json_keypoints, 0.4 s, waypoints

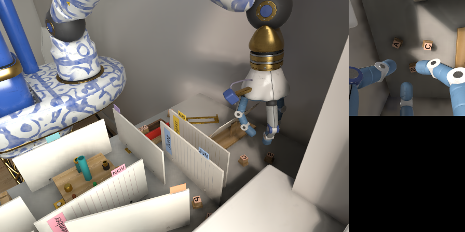R 214 -615 118, -3 -16 -99, 64 76 -14, 31, tips 0 -25 147, 19 11 146, -20 11 147. Base. Camera -192 -813 470, 51 63 -59, 76 -65 -5
{"arm": {"points": [217.7, -596.2, 236.1, 198.2, -634.3, 121.2, 230.4, -596.0, 114.1], "thumb": [0.0, -24.8, 146.7], "index": [19.2, 11.2, 146.4], "middle": [-20.0, 11.0, 146.6]}, "base": [0.0, 0.0, 0.000]}

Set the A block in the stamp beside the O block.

{"arm": {"points": [225.2, -613.9, 208.2, 204.2, -645.4, 91.5, 231.4, -602.9, 86.2], "thumb": [0.0, -24.9, 146.7], "index": [19.3, 11.2, 146.4], "middle": [-19.2, 11.2, 146.5]}, "base": [-0.2, 0.0, 0.000]}
